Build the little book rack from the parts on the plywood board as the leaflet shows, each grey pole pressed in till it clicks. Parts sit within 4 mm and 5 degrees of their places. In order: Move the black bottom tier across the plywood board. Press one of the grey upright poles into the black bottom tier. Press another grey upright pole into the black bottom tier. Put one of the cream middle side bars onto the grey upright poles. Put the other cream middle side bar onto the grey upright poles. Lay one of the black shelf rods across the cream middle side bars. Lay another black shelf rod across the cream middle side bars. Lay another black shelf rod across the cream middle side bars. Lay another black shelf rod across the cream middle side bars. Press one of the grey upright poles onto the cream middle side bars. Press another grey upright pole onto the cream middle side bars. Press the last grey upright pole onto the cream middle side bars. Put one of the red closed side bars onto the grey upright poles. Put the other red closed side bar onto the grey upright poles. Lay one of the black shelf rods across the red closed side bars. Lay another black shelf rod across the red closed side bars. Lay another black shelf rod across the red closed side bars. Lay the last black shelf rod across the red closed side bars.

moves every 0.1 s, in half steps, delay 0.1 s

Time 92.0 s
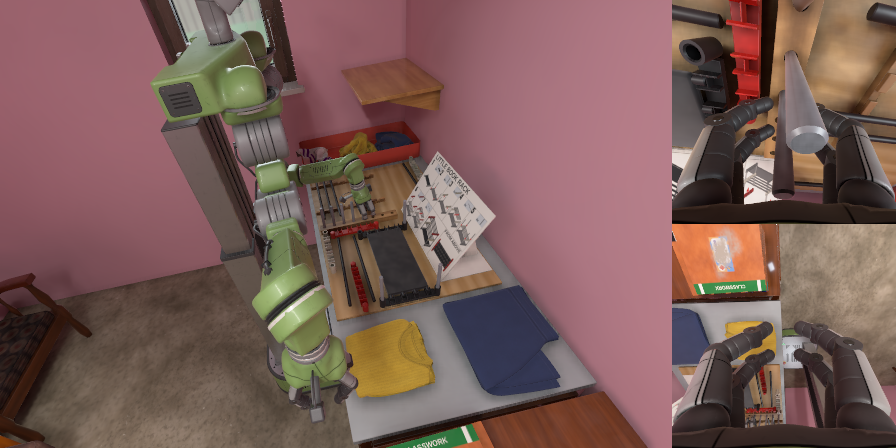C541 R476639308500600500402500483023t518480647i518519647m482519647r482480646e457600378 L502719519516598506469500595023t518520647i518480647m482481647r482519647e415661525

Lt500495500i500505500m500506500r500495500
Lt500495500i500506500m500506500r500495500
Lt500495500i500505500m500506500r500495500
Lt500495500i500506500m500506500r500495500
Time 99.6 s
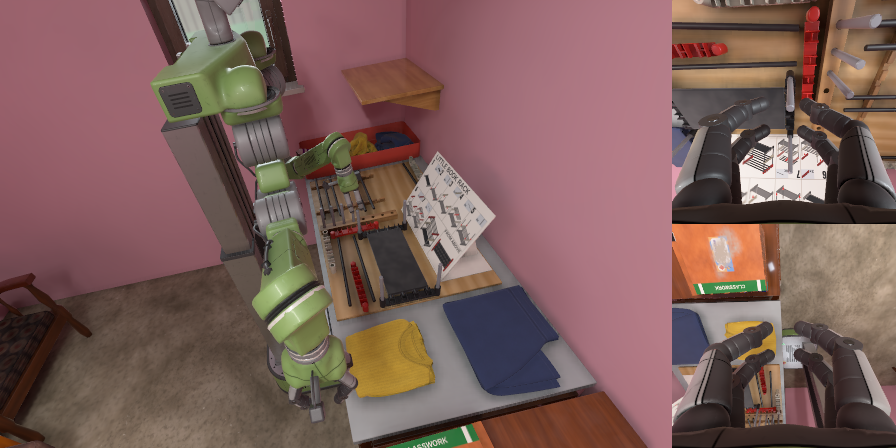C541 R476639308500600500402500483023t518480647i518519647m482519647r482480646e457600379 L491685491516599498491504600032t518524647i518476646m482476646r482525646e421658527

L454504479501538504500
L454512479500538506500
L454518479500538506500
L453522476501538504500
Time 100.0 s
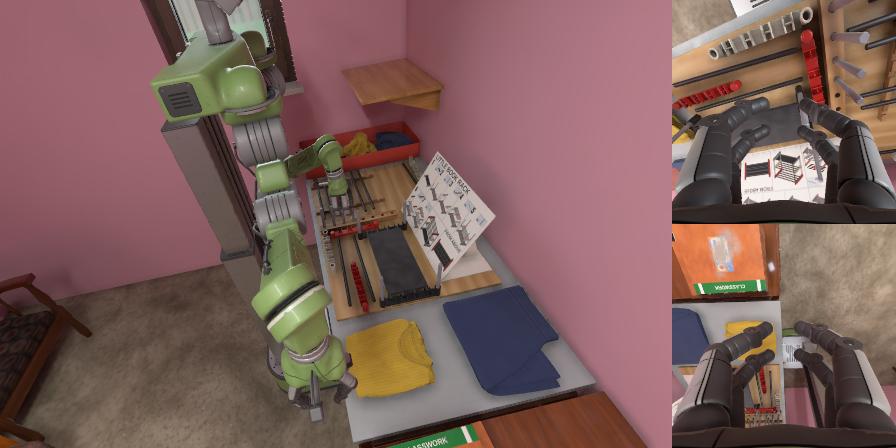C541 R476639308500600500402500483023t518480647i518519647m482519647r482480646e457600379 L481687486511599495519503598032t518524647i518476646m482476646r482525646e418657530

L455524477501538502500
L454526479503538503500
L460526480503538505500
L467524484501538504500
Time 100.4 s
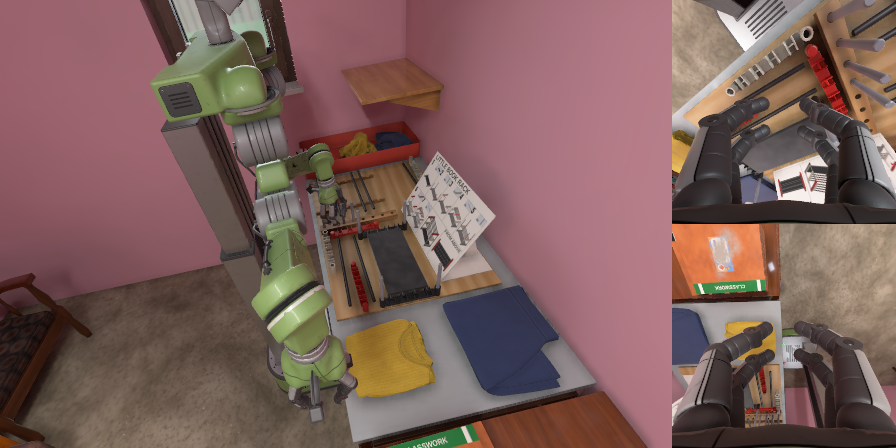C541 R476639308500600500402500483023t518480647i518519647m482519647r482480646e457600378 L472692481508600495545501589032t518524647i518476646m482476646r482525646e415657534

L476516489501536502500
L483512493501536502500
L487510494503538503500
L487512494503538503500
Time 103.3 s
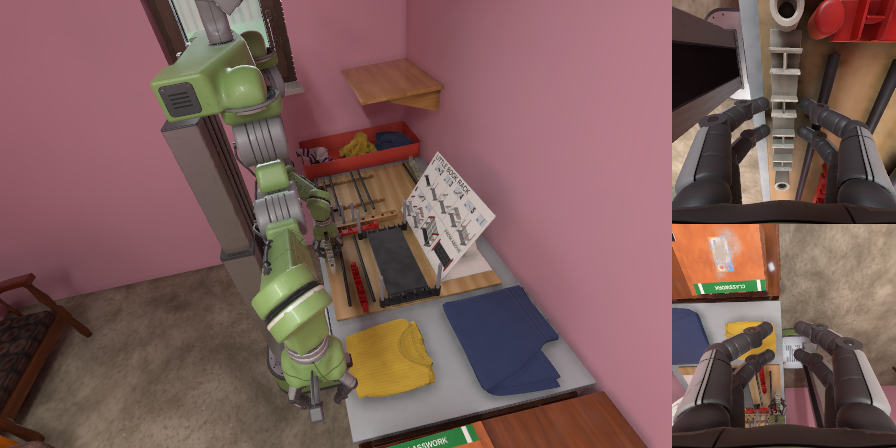C541 R476639308500600500402500483023t518480647i518519647m482519647r482480646e457600379 L461728475500600500598500518032t518524647i518476646m482476646r482525646e416660538

L499500504t500495500i500504500m500504500
L499500504t500495500i500504500m500504500r500496500
Lt500495500i500504500m500504500r500496500
L499496504t500500499i500499500m500501500r500496500
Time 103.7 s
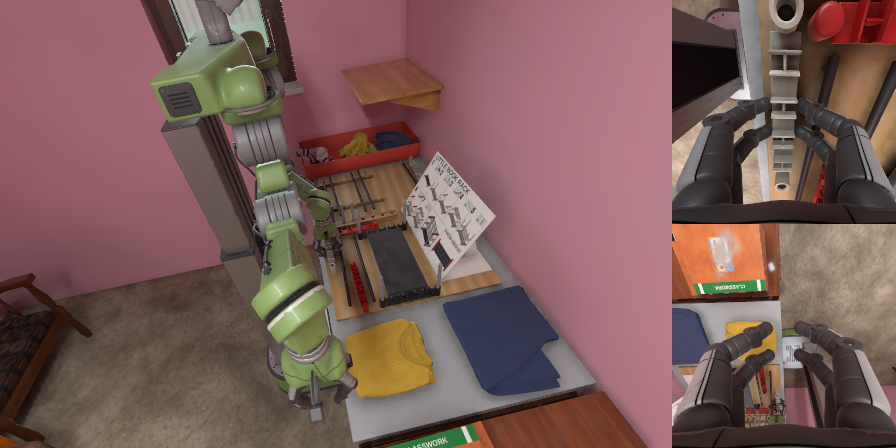C541 R476639308500600500402500483023t518480647i518519647m482519647r482480646e457600379 L461728476500600500598500518024t518519647i518479646m482479646r482521646e416659538

L499474504t500500499m500499500r500499500
L503450505500496500500t500490497i500513496m500512496r500489497
L516428509500484500500t500481493i500525490m500525490r500477490
L528416512500472500500t500476489i500533484m500533484r500469484
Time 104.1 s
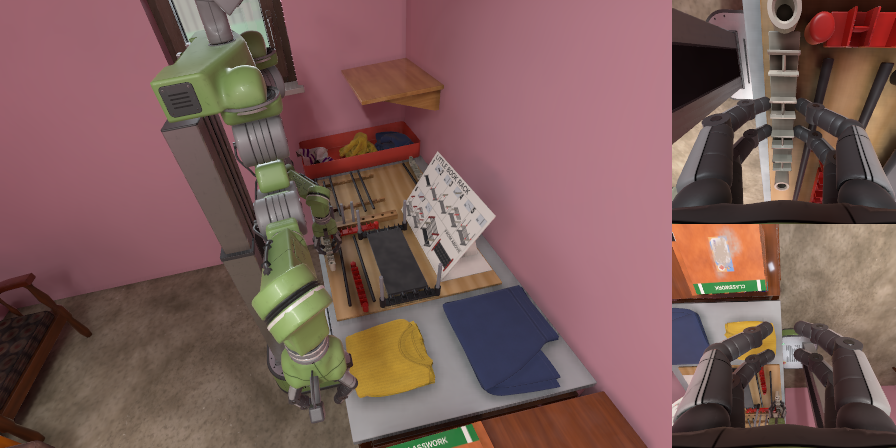C541 R476639308500600500402500483023t518480647i518519647m482519647r482480646e457600379 L461723476500600500598500519022t518518646i518479646m482480647r482518646e415659538

L535420516500464500500
L539432517502462501500
L543440518502460501500i500532484r500471485
L543446516502460501500
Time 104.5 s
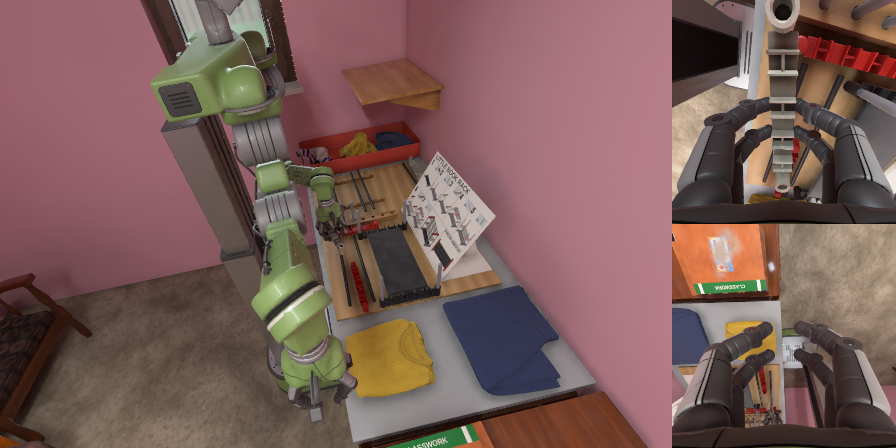C541 R476639308500600500402500483023t518480647i518519647m482519647r482480646e457600378 L468707479501600500591500541019t518516646i518481646m482481646r482517646e416658535

L541448518500460500500
L541452518500460500500
L541454518500460500500
L541456518502460501500
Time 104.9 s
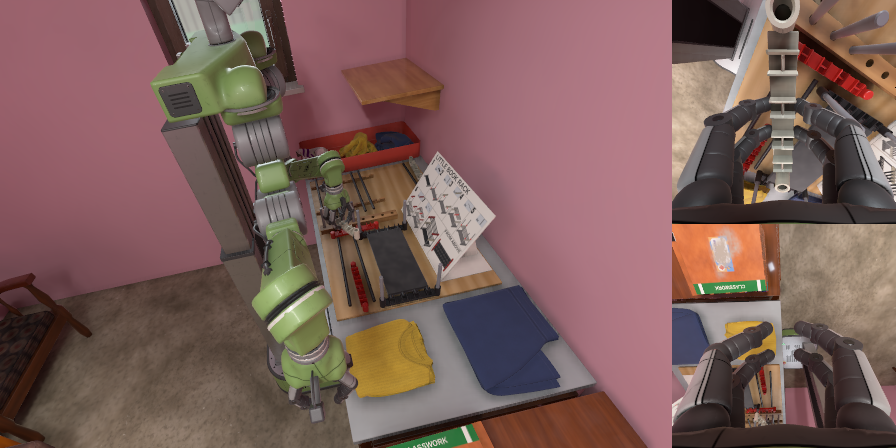C541 R476639308500600500402500483023t518480647i518519647m482519647r482480646e457600379 L477696482500600499576500565019t518516646i518481646m482481646r482517646e420656529

L539456517502460501500
L539458517500460500500
L541458518500460500500
L540460520501460498500
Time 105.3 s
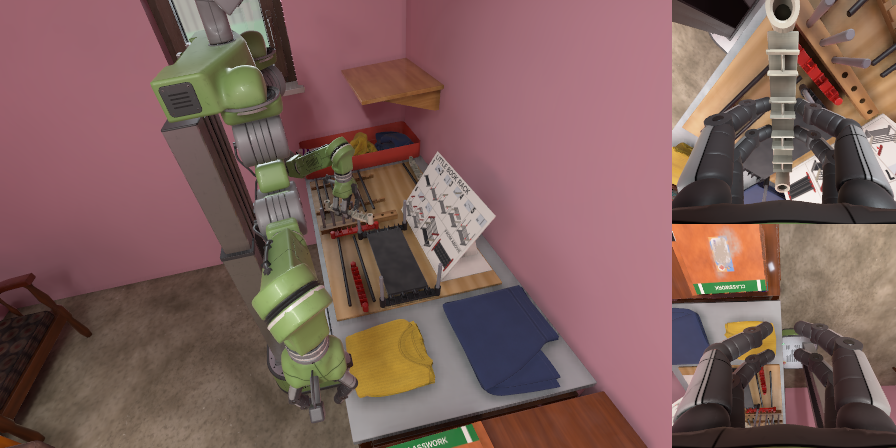C541 R476639308500600500402500483023t518480647i518519647m482519647r482480646e457600379 L486687486500600500554500584019t518516646i518481646m482481646r482517646e425652524

L544468521501462498500
L550480522500460500500
L557492525500460500500
L561500526501460498500
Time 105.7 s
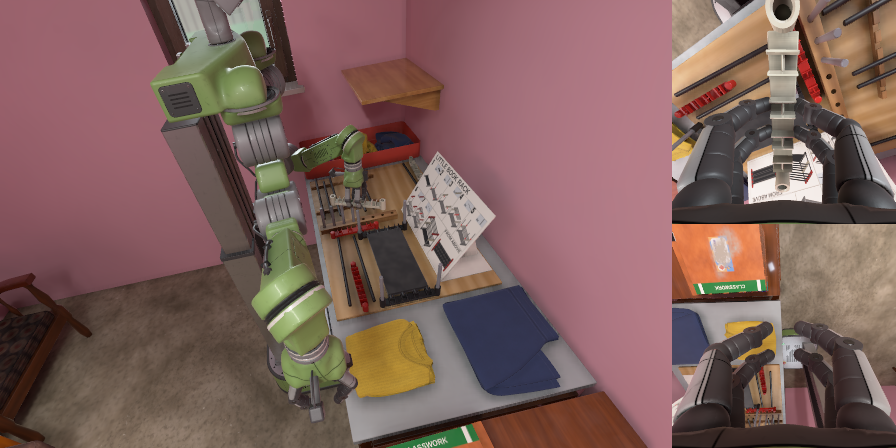C541 R476639308500600500402500483023t518480647i518519647m482519647r482480646e457600379 L495680490500600500527500596019t518516646i518481646m482481646r482517646e431646521

L565506527501462498500
L565510527500462500500
L559514527500466500500
L548518522501470498500
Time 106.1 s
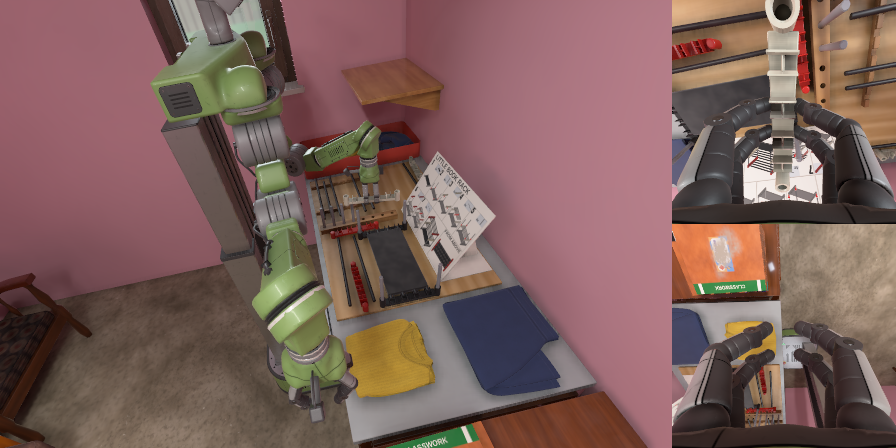C541 R476639308500600500402500483023t518480647i518519647m482519647r482480646e457600379 L509682495499600500499500600019t518516646i518481646m482481646r482517646e441647519

L533524516501478498500
L516528509501488498500
L505520505
hold
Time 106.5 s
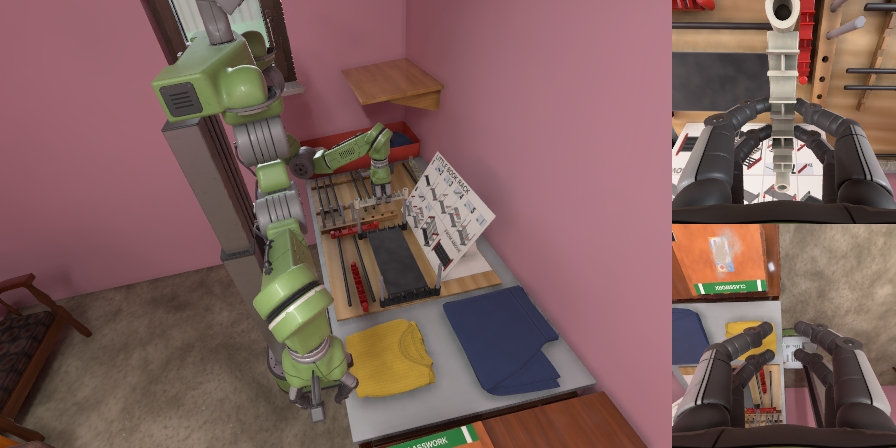C541 R477639308500600500402500483023t518480647i518519647m482519647r482480646e457600379 L517687498499600500483500598019t518516646i518481646m482481646r482517646e447651518

hold
hold
hold
hold
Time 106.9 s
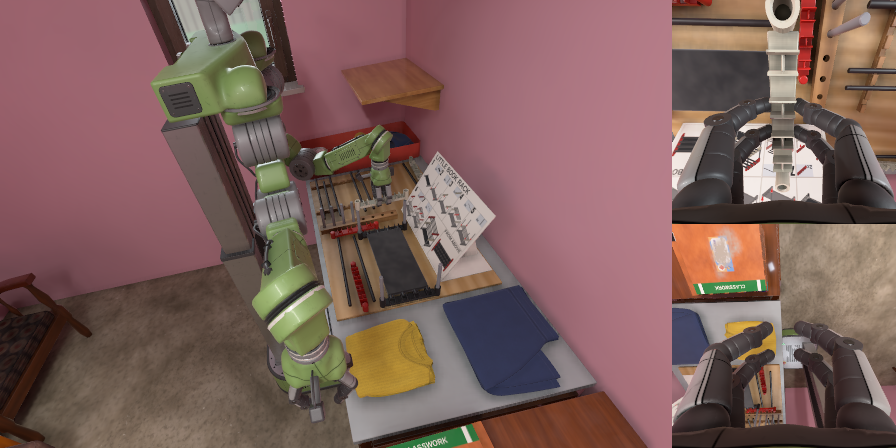C541 R476639308500600500402500483023t518480647i518519647m482519647r482480646e457600379 L517688498500600500482500598019t518516646i518481646m482481646r482517646e447651518

L495506503498502499500
L495514503499504498500
L495520503
L496520501e495506503
L498520501e495504503
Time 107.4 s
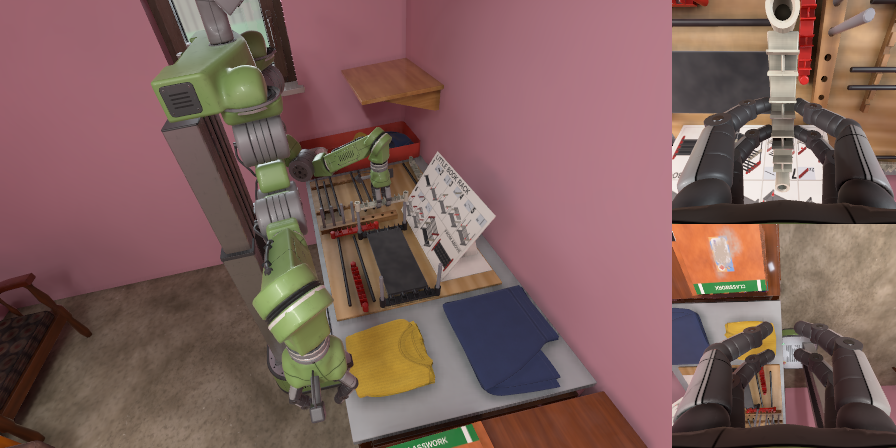C541 R476639308500600500402500483023t518480647i518519647m482519647r482480646e457600379 L517690498501600500484501599019t518516646i518481646m482481646r482517646e446653518

L497526503r500472486e496504501
hold
L501506502
hold
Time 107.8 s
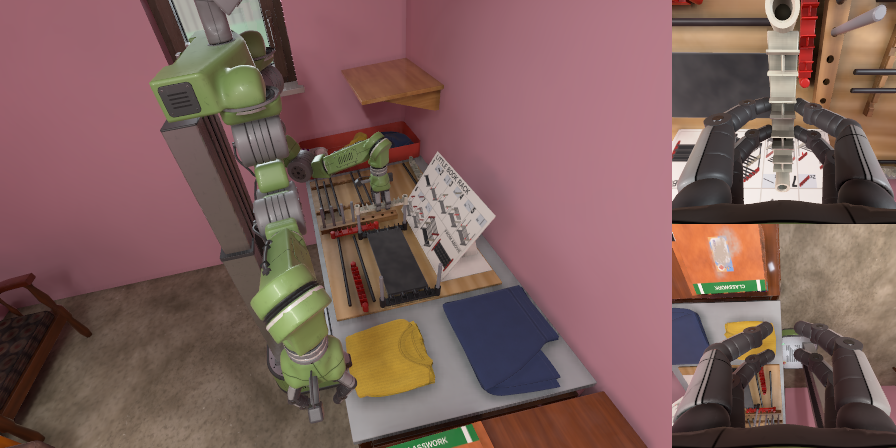C541 R476639308500600500402500483023t518480647i518519647m482519647r482480646e457600379 L516694498501600500484500599019t518516646i518481646m482481646r482517645e445654518

hold
Lt500483493i500525490m500524490r500478490
L499498502t500494498i500509497m500509497r500492497
Lt500501500i500499500m500499500r500501500
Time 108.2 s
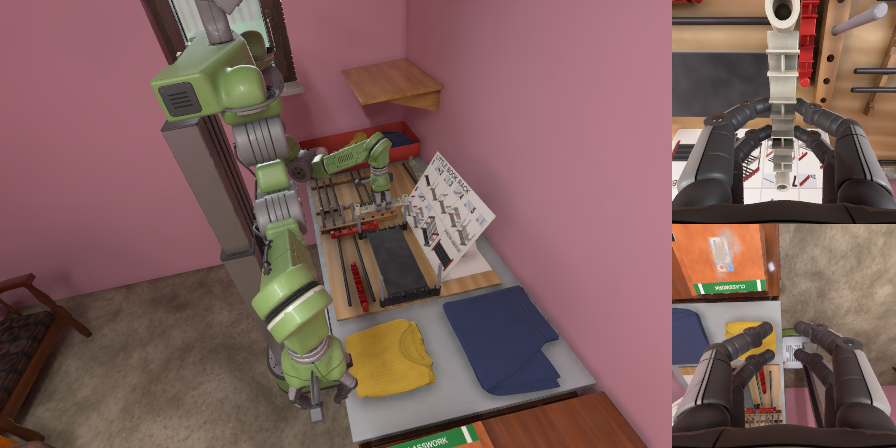C541 R476639308500600500402500483023t518480647i518519647m482519647r482480646e457600379 L516694498501600500484500599019t518516646i518481646m482481646r482517645e445654518

L499492502t500501500m500499500r500501500
L499472502t500501500i500499500m500499500r500501500
L501448504500502500500t500502500i500499500m500499500r500502500
R498498501 L506424514499508502500t500505500i500496500m500496500r500504500
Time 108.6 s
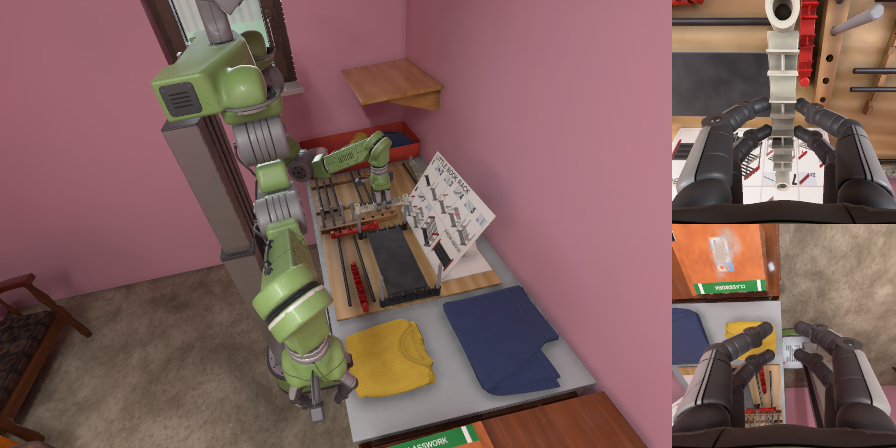C541 R476639308500600500402500483023t518480647i518519647m482519647r482480646e457600379 L516693498501600500484500599024t518518646i518478646m482479647r482519646e445653518

L513412527499516502500t500506500r500505500
L525418544499526502500i500498500
L534436557501534504500m500499500r500502501
L538454565501538504500
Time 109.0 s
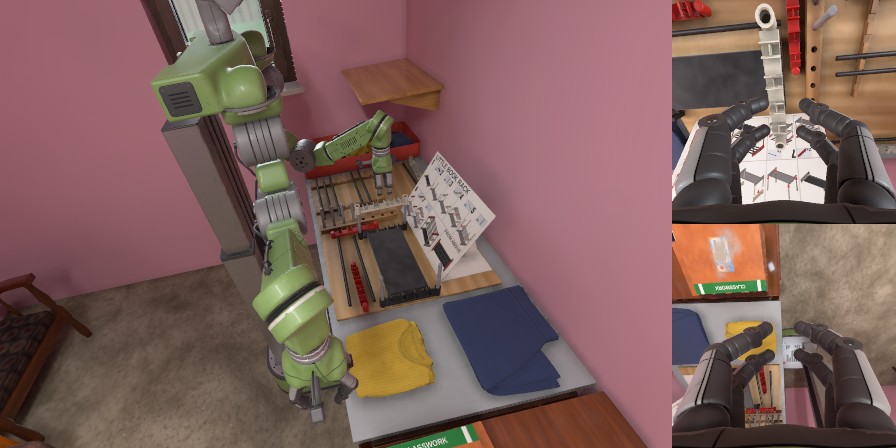C541 R476639307500600500402500483023t518480647i518519647m482519647r482480646e457600378 L520676503500600499495501600033t518524647i518475647m482475647r482524646e450641519

L538470565501538504500
L537482567501538502500
L538490565501540502500
L539498567501540502500
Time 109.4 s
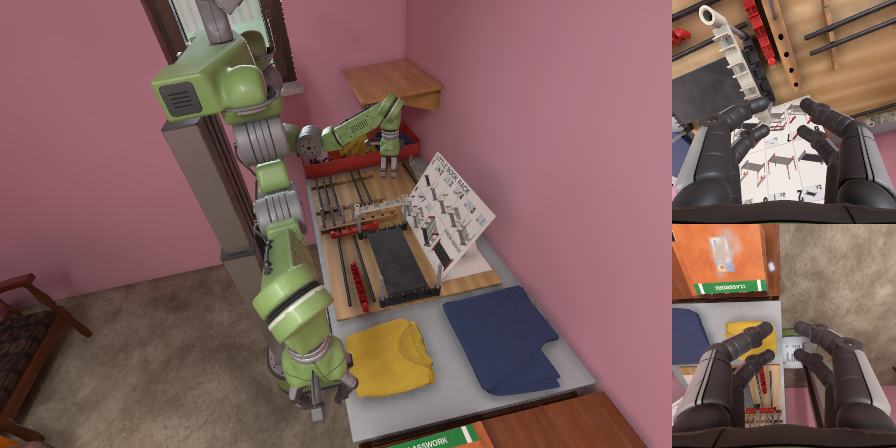C541 R477639308500600500402500483023t518480647i518519647m482519647r482480646e457600378 L528669517496600500522501597034t518525646i518475647m482475647r482525647e457631522

L539504567503540503500
L539510569504538501500
L539516569504538501500
L541524570502538501500
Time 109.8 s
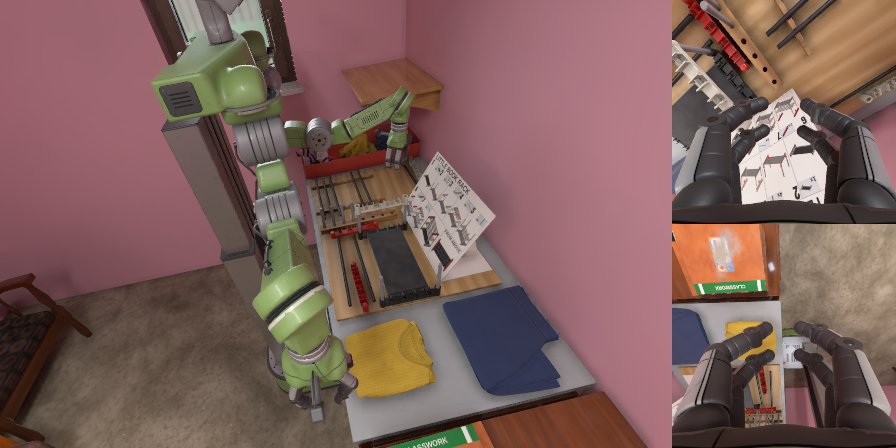C541 R477639308500600500402500483023t518480647i518519647m482519647r482480646e457600378 L536670531493600503549501587034t518525646i518475647m482475647r482525647e466627526

L541528570504538501500
L540534572504538501500
L539538569504538501500
L536538564504536501500
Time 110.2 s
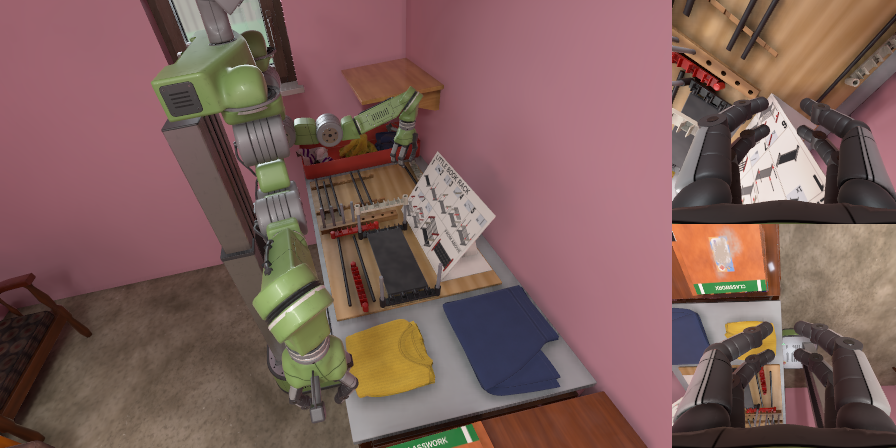C541 R477639308500600500402500483023t518480647i518519647m482519647r482480646e457600378 L544674544492599506569501573034t518525646i518475647m482475647r482525647e475626531

L532534555502530499500
L525528544502524499500
L516522532502516499500
L508510517503510497500
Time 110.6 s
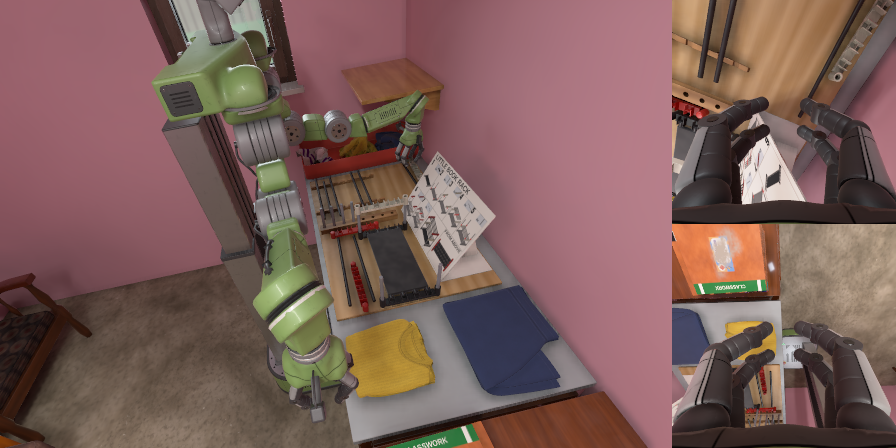C541 R477639308500600500402500483023t518480647i518519647m482519647r482480646e457600378 L552683557492599510585502553034t518525646i518475647m482475647r482525647e481625535

Le501462502
L498500501501500498500
hold
hold
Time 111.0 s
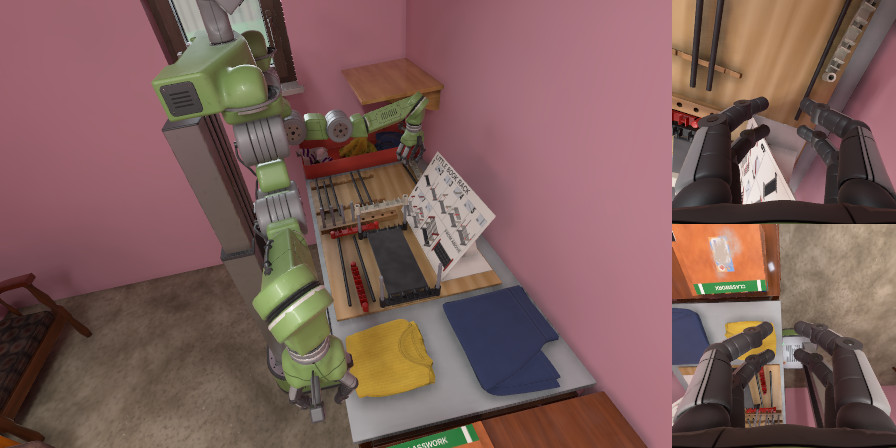C541 R476639307500600500402500483023t518480647i518519647m482519647r482480646e457600378 L553684559494599511587500549034t518525646i518475647m482475647r482525647e482625536

B500501500
B505509501
B512521502
B519533502
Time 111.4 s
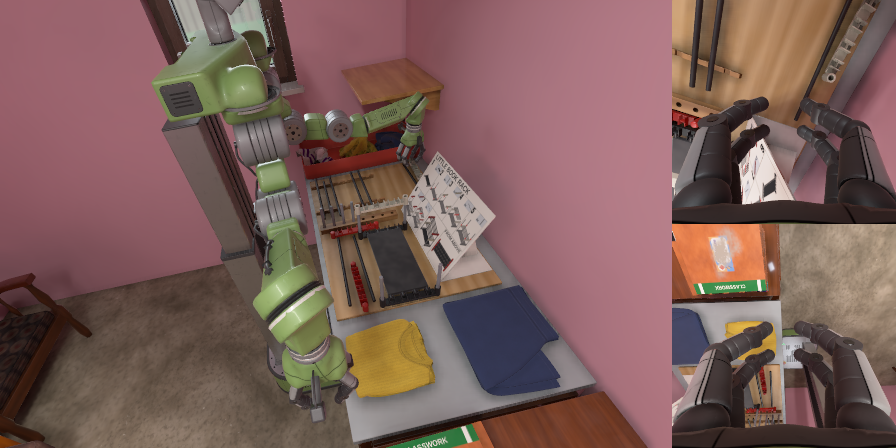C541 R477639308500600500402500482023t518480647i518519647m482519647r482480646e457600380 L553684560494599511587500549034t518525646i518475647m482475647r482525647e482626537

B520536502
B517530502
B510516502
hold
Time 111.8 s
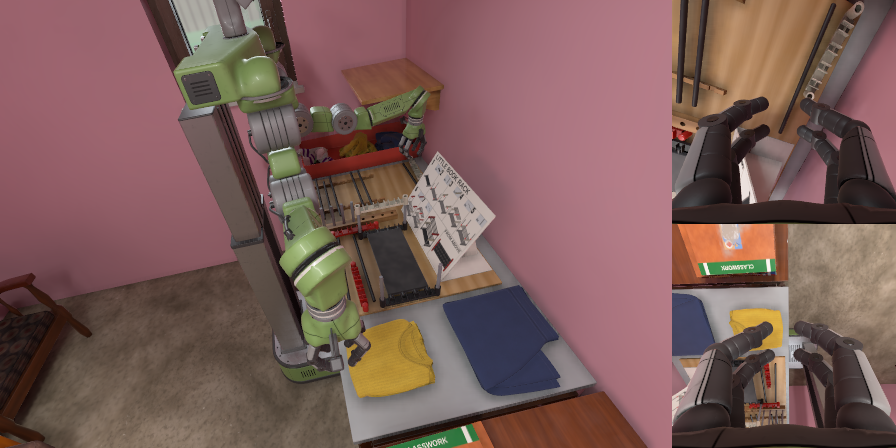C541 R484638325500600499402499482023t518480647i518519647m482519647r482480646e463600395 L559685578493599510587501550034t518525646i518475647m482475647r482525647e487626552

L491484474
hold
hold
hold
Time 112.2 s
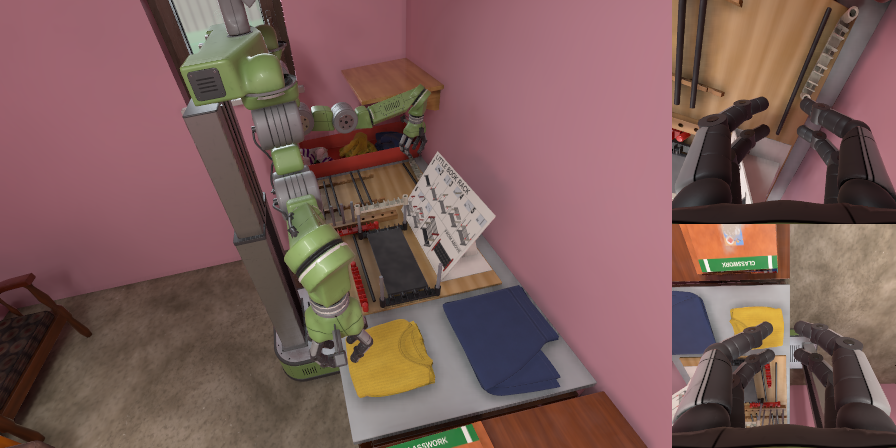C541 R484639325500600500402500482023t518480647i518519647m482519647r482480646e463600395 L559684577494599511587500550034t518525646i518475647m482475647r482525647e487626553

hold
hold
hold
hold
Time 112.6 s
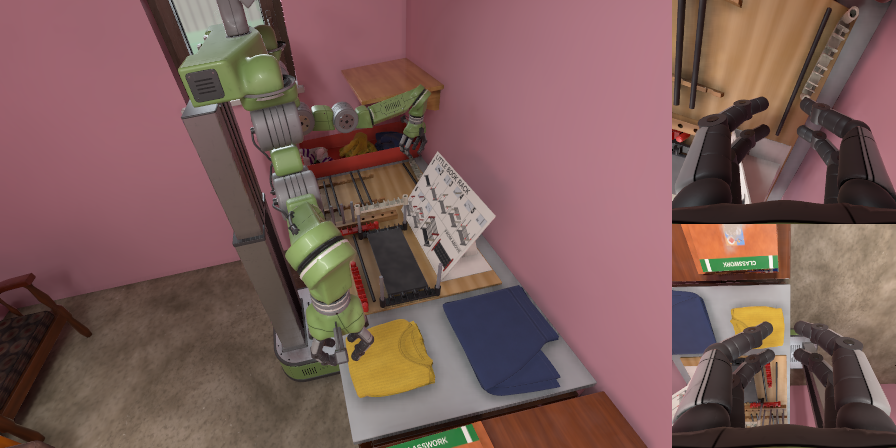C541 R484638326500600499402499482023t518480647i518519647m482519647r482480646e464600396 L559685578493599511587500550034t518525646i518475647m482475647r482525647e488625553

hold
R497504497 L495498496
R499510504e502512501 L497512503e504510501
R500522508e502526501 L500528508e504526501
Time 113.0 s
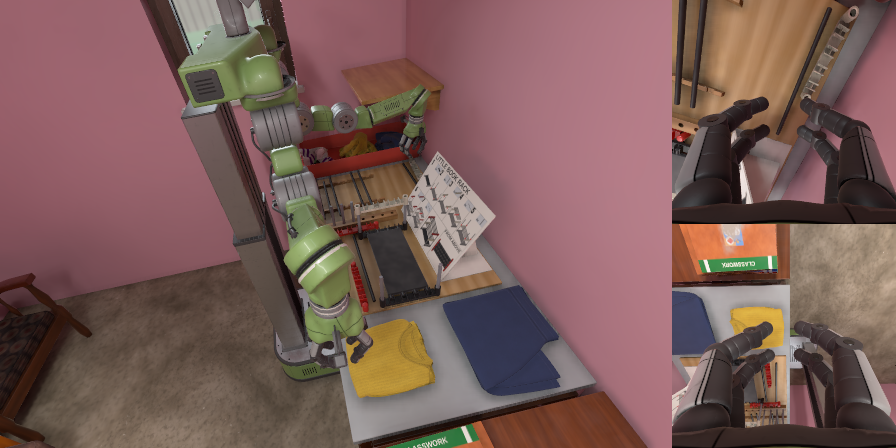C541 R484640324500600500402500482023t518480647i518519647m482519647r482480646e463600395 L559684576494599511587500550034t518525646i518475647m482475647r482525647e487626553

R500536508e502540499 L500542506e502540501
R499550504e501550498 L499552502e502546501
R498554499e501554498 L498554499e501550498
R496552499e501550498 L496548499e500548500
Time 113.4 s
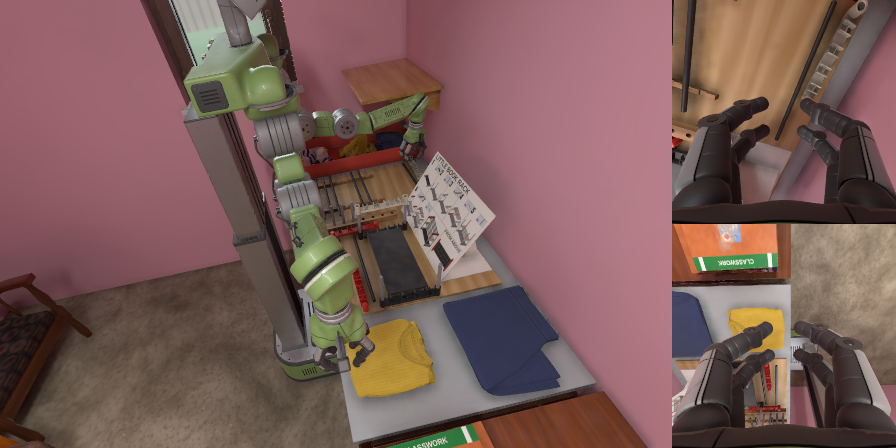C541 R484647325500600500402500482023t518480647i518519647m482519647r482480646e464608396 L559693578493599511587500550034t518525646i518475647m482475647r482525647e488633553

R496546499e500546500 L496544499e502546501
R496544501e500546500 L496544501e502544501
R497540503e502546501 L497544503e502544501
R499540504e502544501 L499542504e502544501
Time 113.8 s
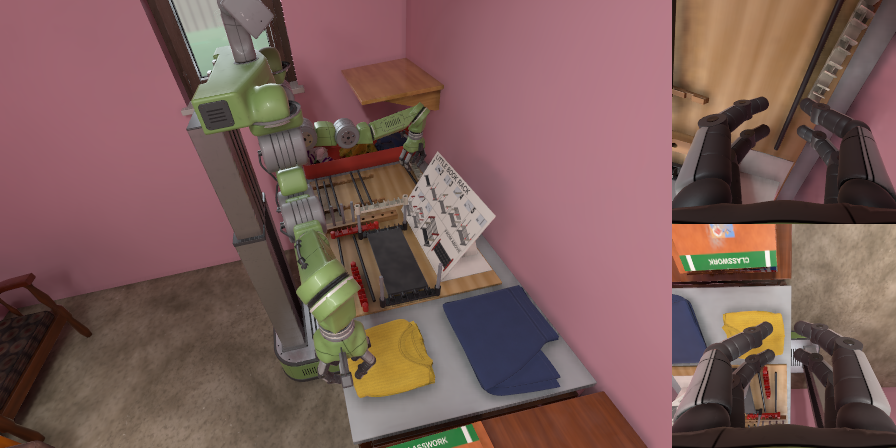C541 R484658325500600500402500482023t518480647i518519647m482519647r482480646e464618395 L559703577493599511587500550034t518525646i518475647m482475647r482525647e488643553

R499542504e502544501 L499544502e502544501
R498536501e501540498 L498536501e502540501
R496524501e501528498 L496524501e502532501
Re501512498 L498508501e502516501
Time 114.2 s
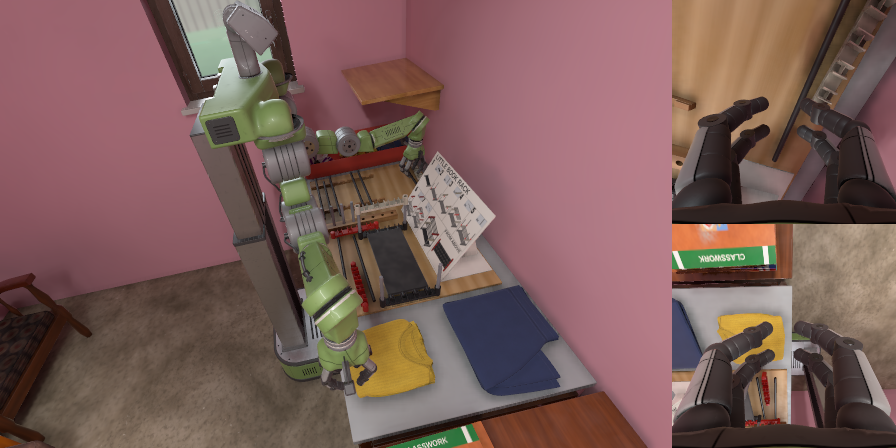C541 R484666325500600500402500482023t518480647i518519647m482519647r482480646e464627396 L559712577493599511587500550034t518525646i518475647m482475647r482525647e488652553

hold
hold
hold
hold
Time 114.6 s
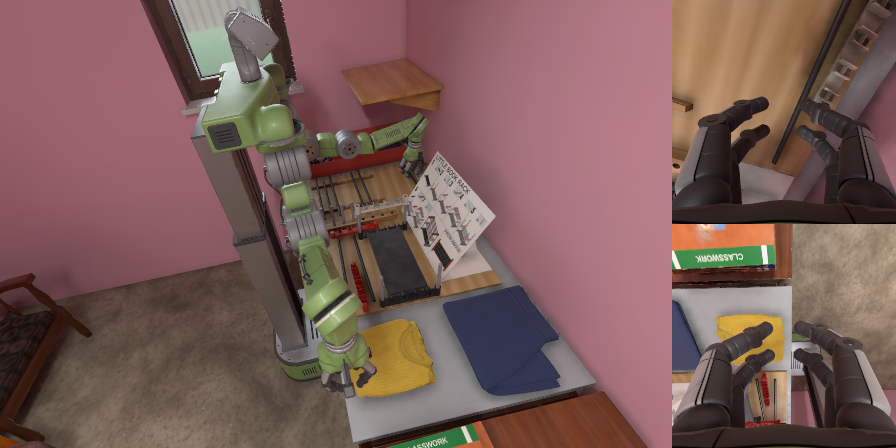C541 R484668325500600500402500482023t518480647i518519647m482519647r482480646e463629395 L559713577494599511587500550034t518525646i518475647m482475647r482525647e488654553

L505500512500506500500t500499500i500501500m500502500r500498500
L514502525502514501500t500493498i500510497m500510497r500489497
L520502537502522501500t500499500i500501500m500501500r500499500
L525502549502528501500
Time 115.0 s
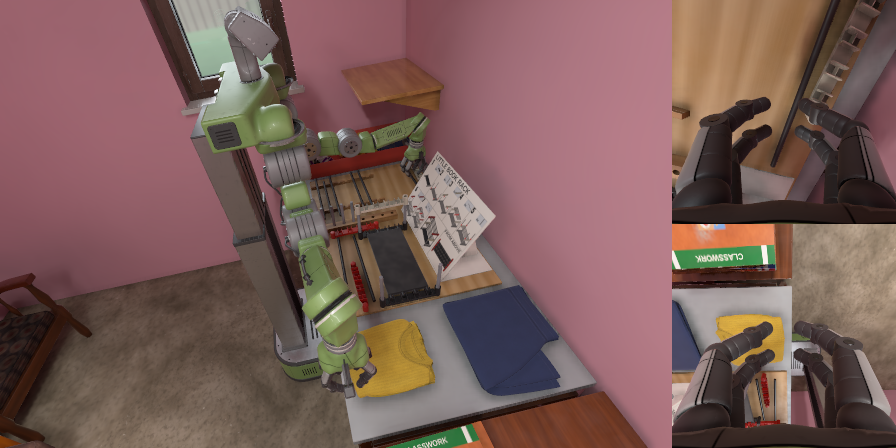C541 R484668325500600500402500482023t518480647i518519647m482519647r482480646e464629395 L561713580494599512590500544026t518521646i518480645m482480645r482519646e489653554

L530502555502530501500r500505501
L530502555504530499500
L527504550504528499500
L521506542502526499500
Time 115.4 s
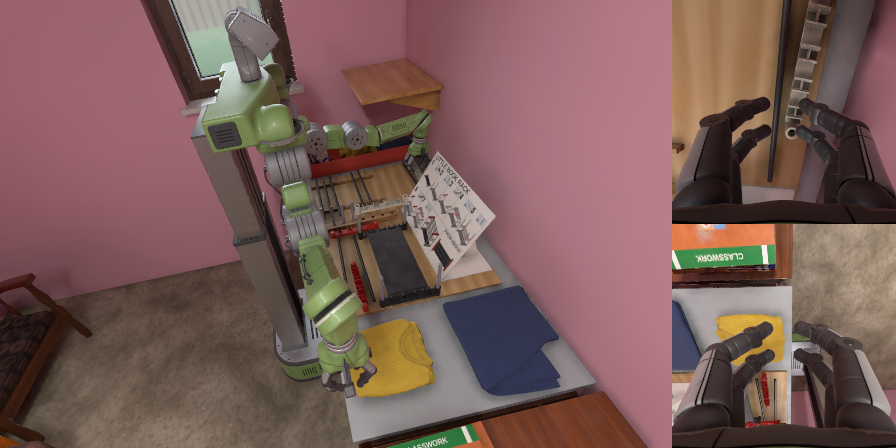C541 R484668325500600500402500482023t518480647i518519647m482519647r482480646e464629395 L567714591495599515597501524031t518524646i518476646m482477646r482523647e496648559

L516510532502518499500
R498498501 L510512524501512498500
L503510511501508498500
hold
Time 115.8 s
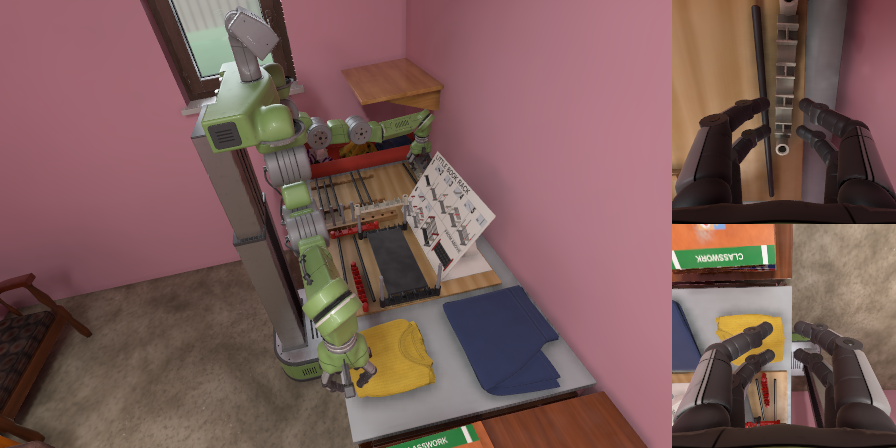C541 R484668325500600500402500482023t518480647i518519647m482519647r482480646e463629395 L571716597497599516599501512031t518524646i518476646m482477646r482523647e500644563

hold
L498498501
L498500501
L499512502
L499526502500498500500
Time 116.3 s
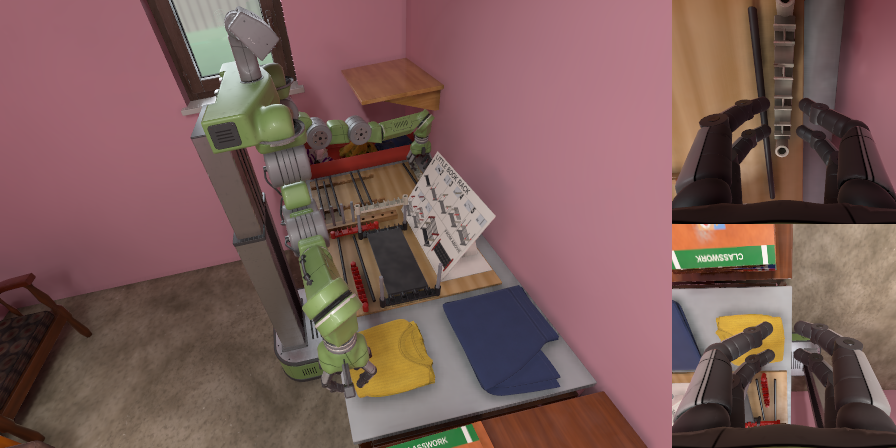C541 R484668325500600500402500482023t518480647i518519647m482519647r482480646e464629395 L571717597498599517599500511031t518524646i518476646m482477646r482523647e499645563

L498534501
L498534501
L498530501
L498522501
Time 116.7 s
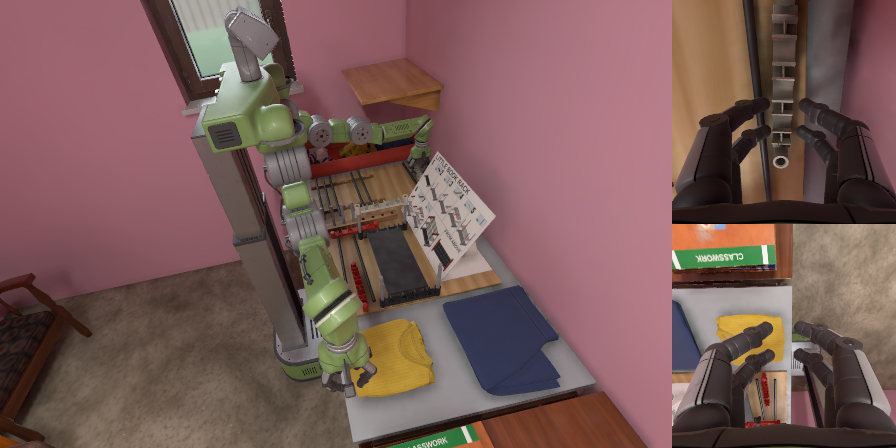C541 R484668325500600500402500482023t518480647i518519647m482519647r482480646e464629395 L571723597498599517599500512031t518524646i518476646m482477646r482523647e501645563

L496516501
L494512500
L496506501
hold
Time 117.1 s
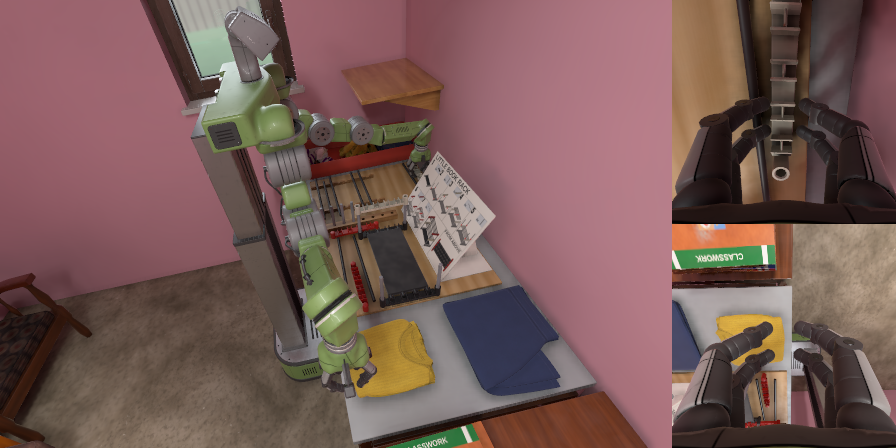C541 R484668325500600500402500482023t518480647i518519647m482519647r482480646e464629395 L571727597498599517599500512031t518524646i518476646m482477646r482523647e501646563

hold
hold
hold
hold
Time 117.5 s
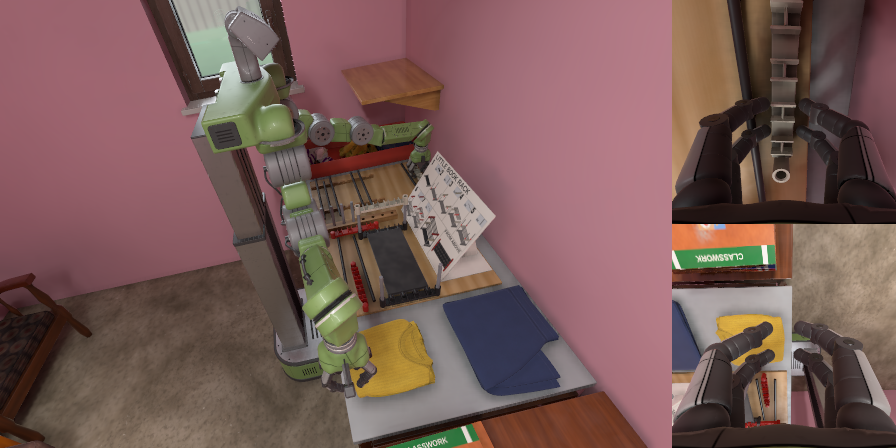C541 R484668325500600500402500482023t518480647i518519647m482519647r482480646e464629395 L571727597498599517599500512031t518524646i518476646m482477646r482523647e501646563

L495498503
hold
hold
hold
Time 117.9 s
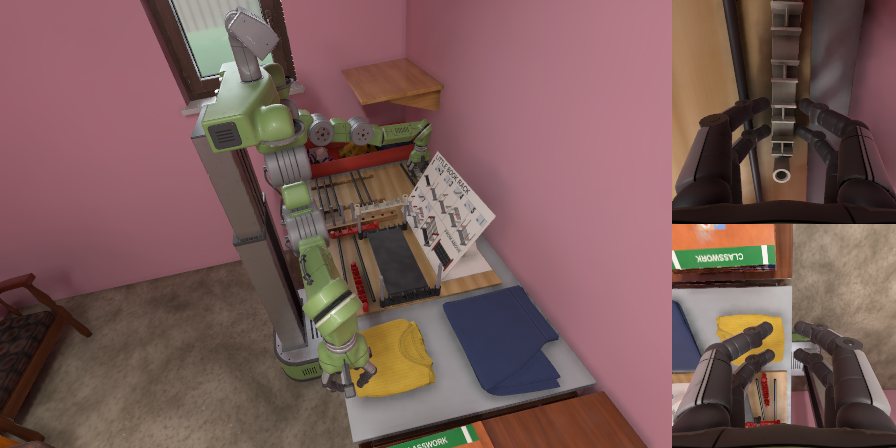C541 R484668325500600500402500482023t518480647i518519647m482519647r482480646e464629395 L571727598498599517599500512031t518524646i518476646m482477646r482523647e501646564

hold
hold
hold
hold
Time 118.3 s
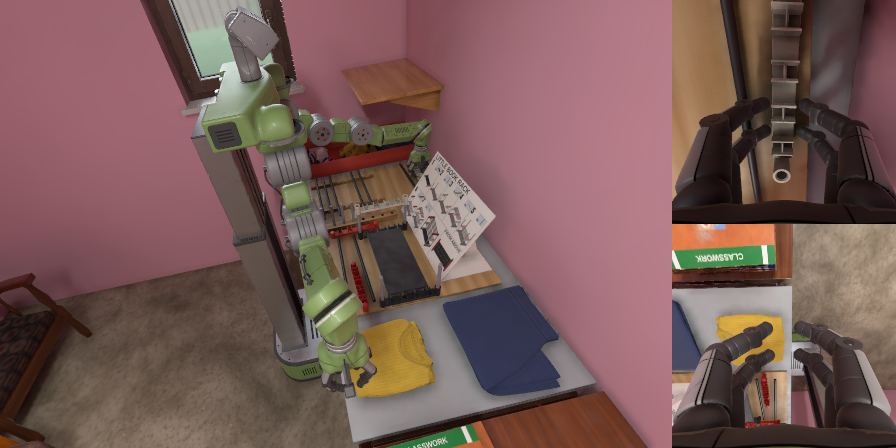C541 R484668325500600500402500482023t518480647i518519647m482519647r482480646e464629395 L571727598498599517599500512031t518524646i518476646m482477646r482523647e501646564

hold
L496498499t500498500i500502500m500502500r500498500
Lt500495500i500505500m500505500r500495500
L498500499
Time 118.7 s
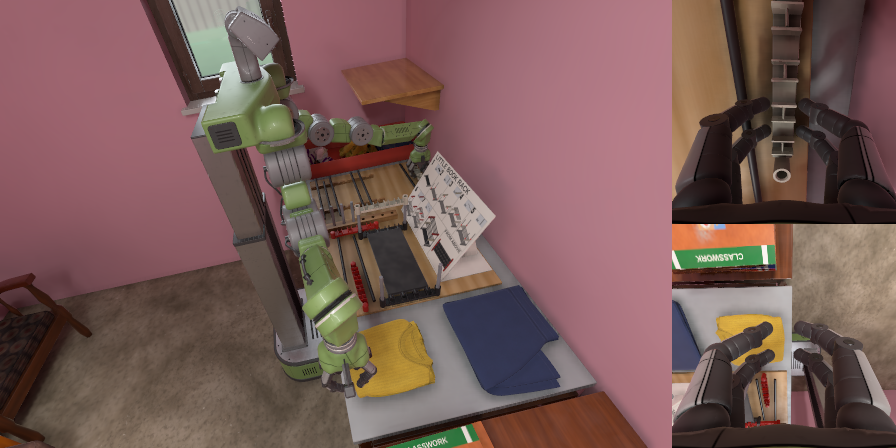C541 R484668325500600500402500482023t518480647i518519647m482519647r482480646e464629395 L571727597498599517599500512029t518523646i518477646m482477646r482523647e501646563

L499500498t500495500i500505500m500505500r500495500
Lt500499500i500501500m500501500r500499500
L497496497t500492497i500512496m500512496r500488496
L496476499t500484493i500524489m500524489r500476489
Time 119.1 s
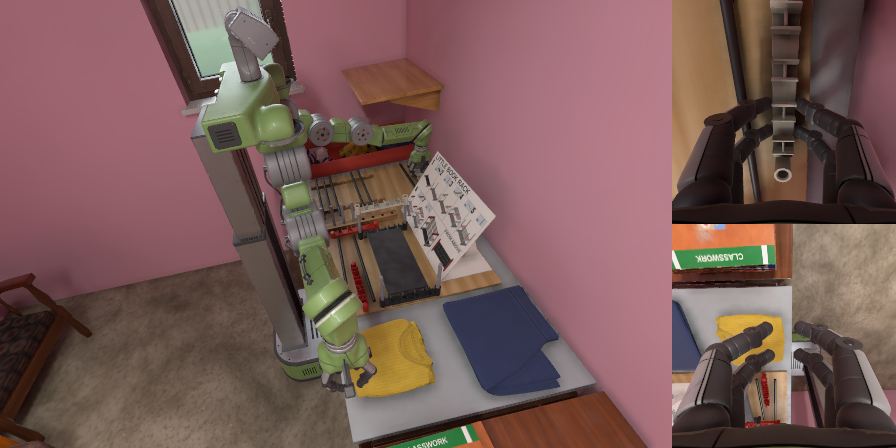C541 R484668325500600500402500482023t518480647i518519647m482519647r482480646e464629395 L571727597498599517599500512023t518519647i518480647m482480647r482520647e501646563

L495452496501502498500t500478489i500532483m500532483r500468483
L489428482502508492500i500531484m500531484r500469484
L476418462505514489500t500479490i500530485m500530485r500470485
L463420439507522483500
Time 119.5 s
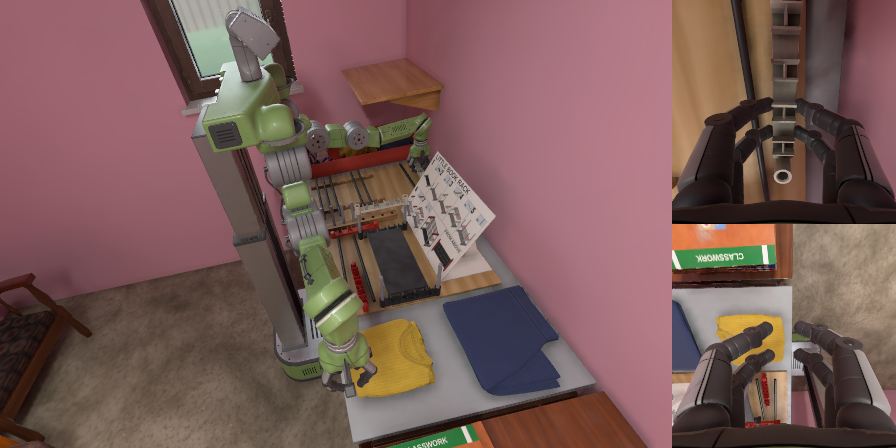C541 R484668325500600500402500482023t518480647i518519647m482519647r482480646e464629395 L570717594502598518600496508019t518518646i518482646m482482646r482518646e496649561

L455430424508526481500
L450442413506530487500
L451450411504530493500
L453454409503530497500
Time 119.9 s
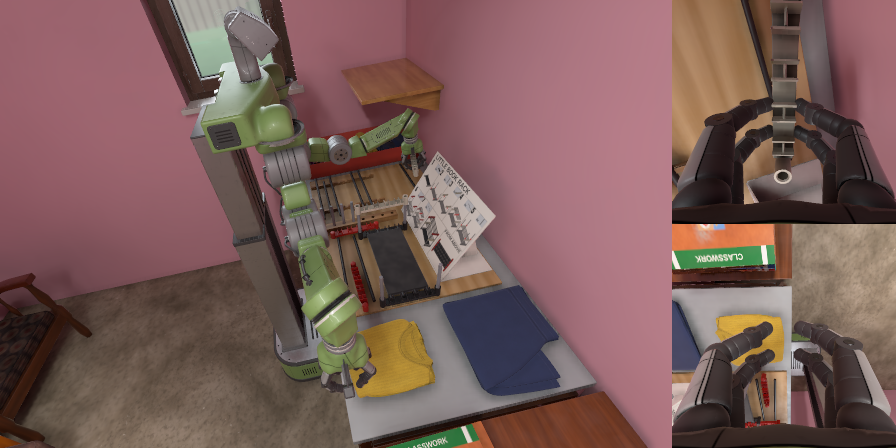C541 R484668325500600500402500482023t518480647i518519647m482519647r482480646e464629395 L561702578517596521598485489019t518517646i518482646m482482646r482518646e479658551

L453456409502530499500
L454456407502532501500
L453458405501532502500
L453458405501530502500
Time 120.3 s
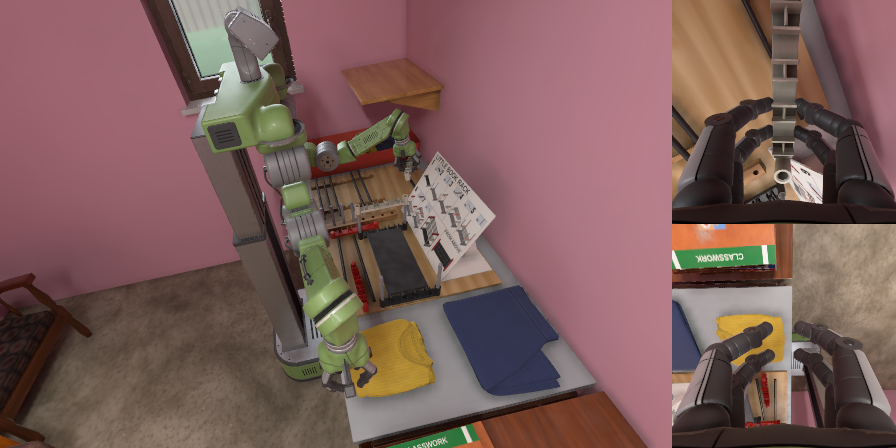C541 R484668325500600500402500482023t518480647i518519647m482519647r482480646e464629395 L552693559523595519593484467019t518517646i518482646m482482646r482518646e466660543

L455458404499528502500
L457462404499528502500
L458464402499530502500
L458466400499530502500
